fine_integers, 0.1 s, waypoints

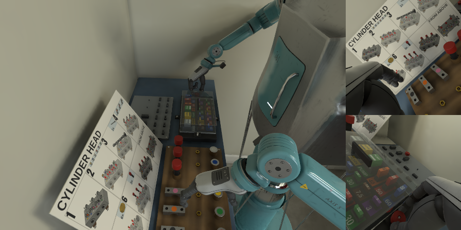R 326 -361 35, -8 23 -97, 94 35 0, 8, tips 15 30 124, 15 62 125, 6 43 69. L 306 274 147, -3 0 -100, -100 0 3, 96, tips 15 12 123, 21 -106 124, 4 -106 125. Base. Camera 374 547 647, 6 -76 -64, -100 -8 0
32623,-36093,3526,-16757,-24088,-2034,836,1453,2956,12433,1522,6242,12540,633,4343,6895,30632,27439,14674,22073,-22074,-317,9600,1514,1197,12310,2122,-10566,12424,412,-10619,12530,0,0,0

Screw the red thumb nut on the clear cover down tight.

32623,-36093,3526,-18503,-22890,-2250,0,1778,5338,11629,1922,3954,11645,636,4344,6513,30585,27390,14737,22089,-22095,-198,9600,1513,1197,12310,2122,-10566,12424,412,-10619,12530,-23,-70,-3
